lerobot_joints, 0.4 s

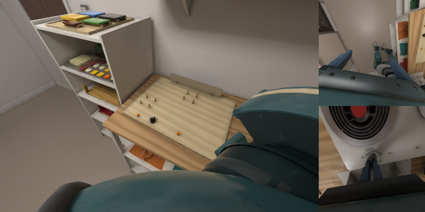R joints 84 132 -116 45 -64 72 -29, -170 -761 129, 1 -1 -100, -89 -45 0, 9. L joints -4 133 35 104 140 -101 34, 328 296 493, 0 0 -100, 0 -100 0, 110. Torso joints 495. Base. Head -34 46. Camera 96 -46 564, 58 -39 -72, -56 -83 0
{"right_j1.pos": 84.1, "right_j2.pos": 131.7, "right_j3.pos": -116.1, "right_j4.pos": 44.6, "right_j5.pos": -64.1, "right_j6.pos": 71.8, "right_j7.pos": -29.2, "right_grip.pos": 8, "left_j1.pos": -3.6, "left_j2.pos": 132.8, "left_j3.pos": 34.9, "left_j4.pos": 103.6, "left_j5.pos": 139.5, "left_j6.pos": -101.3, "left_j7.pos": 34.2, "left_grip.pos": 100, "t1.pos": 494.5, "forward.pos": 0.0, "left.pos": 0.0, "turn_left.pos": 0.0, "pan.pos": -34.3, "tilt.pos": 45.7}

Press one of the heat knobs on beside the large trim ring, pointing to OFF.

{"right_j1.pos": 85.9, "right_j2.pos": 131.4, "right_j3.pos": -117.7, "right_j4.pos": 43.8, "right_j5.pos": -64.5, "right_j6.pos": 71.0, "right_j7.pos": -29.5, "right_grip.pos": 0, "left_j1.pos": -3.6, "left_j2.pos": 132.8, "left_j3.pos": 34.9, "left_j4.pos": 103.7, "left_j5.pos": 139.5, "left_j6.pos": -101.3, "left_j7.pos": 34.2, "left_grip.pos": 100, "t1.pos": 494.5, "forward.pos": 0.0, "left.pos": 0.0, "turn_left.pos": 0.0, "pan.pos": -34.3, "tilt.pos": 45.6}
